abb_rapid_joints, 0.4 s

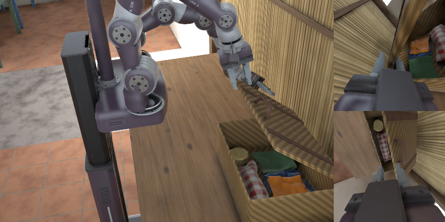R joints 14 -11 18 120 4 40 -102, 370 -254 474, 24 -2 -97, 97 -8 24, 36. L joints -7 58 33 71 -65 -72 -39, 554 -63 276, 38 -91 -17, -57 -8 -82, 29. Torso joints 889. Base. Camera 29 -1181 1011, 9 83 -54, 99 -15 -8
T_ROB_R: MoveAbsJ [13.5,-11.1,17.5,119.5,3.6,40.2,-101.6], vmax, fine, tool0;
T_ROB_R: g_MoveTo 36.4;
T_ROB_L: MoveAbsJ [-6.7,57.8,32.7,71.1,-64.9,-71.8,-39.1], vmax, fine, tool0;
T_ROB_L: g_MoveTo 29.5;
Set_torso [889.4];
Set_base [0.0,0.0,0.0];

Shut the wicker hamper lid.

T_ROB_L: MoveAbsJ [-6.8,61.0,36.0,68.8,-61.7,-77.5,-50.7], vmax, fine, tool0;
T_ROB_L: g_MoveTo 29.1;
Set_base [0.0,0.1,0.0];
